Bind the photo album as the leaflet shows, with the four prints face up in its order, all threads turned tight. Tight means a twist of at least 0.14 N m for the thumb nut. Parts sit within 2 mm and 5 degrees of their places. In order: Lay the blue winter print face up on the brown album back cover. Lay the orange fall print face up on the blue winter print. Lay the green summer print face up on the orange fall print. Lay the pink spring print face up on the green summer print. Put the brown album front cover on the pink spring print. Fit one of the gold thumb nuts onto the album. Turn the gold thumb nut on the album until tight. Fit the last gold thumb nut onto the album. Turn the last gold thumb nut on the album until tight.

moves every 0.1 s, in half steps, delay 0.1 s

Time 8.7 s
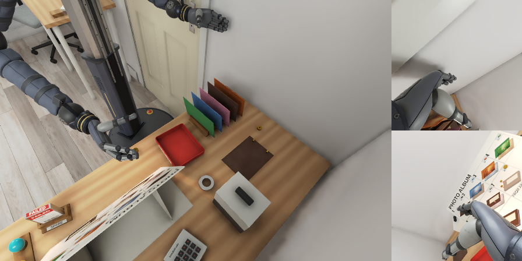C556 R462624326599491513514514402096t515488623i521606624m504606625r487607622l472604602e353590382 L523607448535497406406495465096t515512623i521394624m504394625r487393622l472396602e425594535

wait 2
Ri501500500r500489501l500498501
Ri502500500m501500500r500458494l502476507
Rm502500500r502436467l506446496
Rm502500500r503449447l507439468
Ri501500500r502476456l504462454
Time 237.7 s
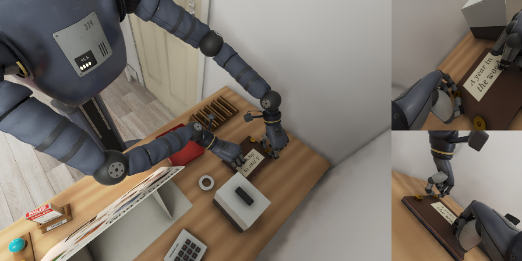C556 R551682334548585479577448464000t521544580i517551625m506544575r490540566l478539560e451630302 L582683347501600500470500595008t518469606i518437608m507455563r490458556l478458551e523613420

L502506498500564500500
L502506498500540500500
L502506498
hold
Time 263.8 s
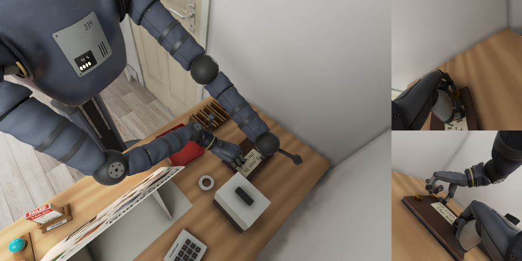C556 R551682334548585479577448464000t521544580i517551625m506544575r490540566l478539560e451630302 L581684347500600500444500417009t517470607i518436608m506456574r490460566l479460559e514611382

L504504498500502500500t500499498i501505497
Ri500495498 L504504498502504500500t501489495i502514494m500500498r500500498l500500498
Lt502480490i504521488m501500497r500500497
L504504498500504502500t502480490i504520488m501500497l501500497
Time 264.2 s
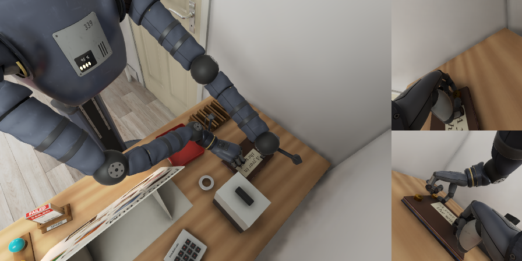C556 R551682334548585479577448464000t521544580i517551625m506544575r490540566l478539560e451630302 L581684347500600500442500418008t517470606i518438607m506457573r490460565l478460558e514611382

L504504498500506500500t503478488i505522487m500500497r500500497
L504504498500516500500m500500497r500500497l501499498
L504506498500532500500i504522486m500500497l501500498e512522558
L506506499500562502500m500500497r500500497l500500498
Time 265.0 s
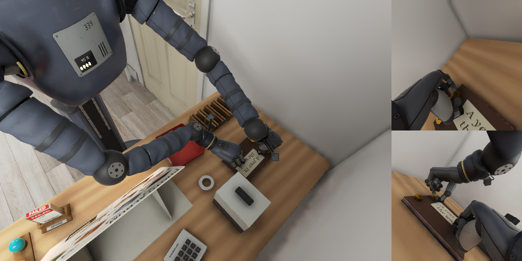C556 R551682334548585479577448464000t521544580i517551625m506544575r490540566l478539560e451630302 L582684347501600500402501481007t517469607i518438608m506456565r490460558l479460553e519618414

L504508498500608502500t502483490i503518489r500499499
Ri501494498 L504506496500596502500t502484491m500499499r500499499l500499499e520464556
L502508496500580502500r500499499
L500508496500570502500e520464516
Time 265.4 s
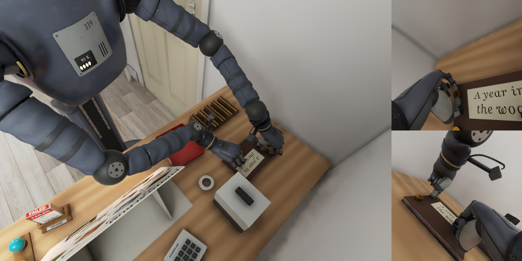C556 R551682334548585479577448464000t521544580i517551625m506544575r490540566l478539560e451630302 L582684347500600501411500546007t516469607i521438608m506456563r490459557l478459551e522613425

L500506496500564502500
L500506498500558502500t504484491r500499499
L502506498500556502500
L502506498500556502500
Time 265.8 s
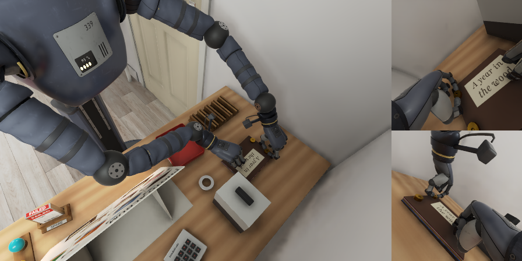C556 R551682334548585479577448464000t521544580i517551625m506544575r490540566l478539560e451630302 L582684347500600501443500582007t516469607i522438608m506455563r490458556l478458551e526607427

L502506498500560502500
L502506498500564502500i499517490
Ri501494497 L502506498500566502500t504485492
L500506498500550502500t505485492
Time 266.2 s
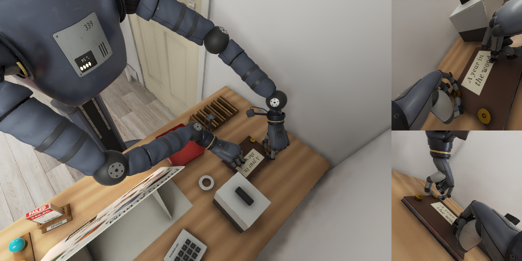C556 R551682334548585479577448464000t521544580i517551625m506544575r490540566l478539560e451630302 L583684347501600500484500599007t516469607i522438608m506455563r490457556l478458551e526608418

L500506498500524500500
hold
hold
L500506500502498502500t503489494i499514492
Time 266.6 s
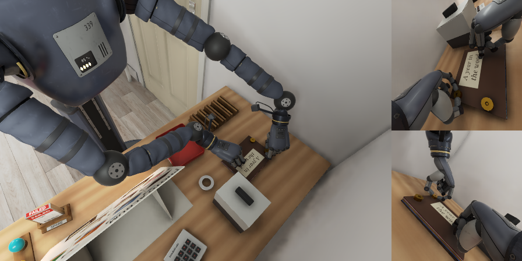C556 R551682334548585479577448464000t521544580i517550625m506544575r490540566l478539560e451630302 L582684346501600499507501600007t517469607i522438608m506455563r490457556l478458551e526607409

L500506500502496502500t501497498i499504498
L502508500502492500500t500501500i501499500
L504508500502484500500t500503500i502498500
L504506500502462502500t500505501i501497500
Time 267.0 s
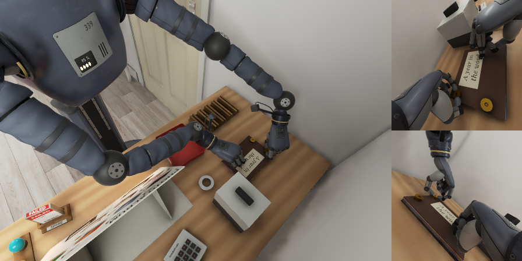C556 R551682334548585479577448464000t521544580i517551625m506544575r490540566l478539560e451630302 L582684347500600500504500600008t517469607i520437608m506455563r490457556l478458551e526607410

Ri501495498 L504506500500444500500t500505501i501495500m500500501r500500501e503498571
L502504500498438500500t500504500i498495500m500501505r500503503l500500503
L502502498498440500500t500502499m500500506r500502506l501502505
L502504498500444502500i497499499m500500506r500501504l500501503e497502530
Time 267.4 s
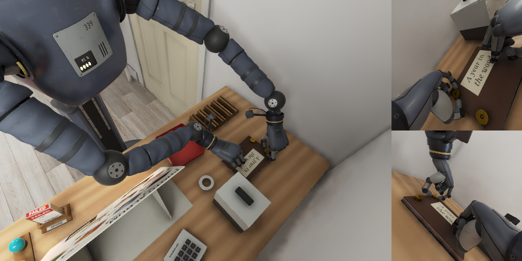C556 R551682334548585479577448464000t521544580i517551625m506544575r490540566l478539560e451630302 L582684347500600500464500593016t517475607i520431609m506456566r490459558l478458553e526606425

L502504498500444502500i497500499m500500506r500500506l501502505e488516521
L502506498500440500500m500501505
L506504499500438500500r500500504
L506504499500436500500m500500502l500500502
